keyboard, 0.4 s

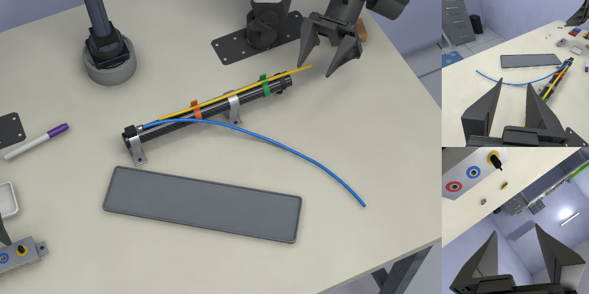R -371 978 403, 59 39 -70, 80 -42 43, 75. L 141 946 725, -39 43 -81, -89 6 46, 49. Camera 1101, -2 86 51, 100 2 0

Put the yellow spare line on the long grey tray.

L> a52 r2 s2 i6 e15 l7 x8
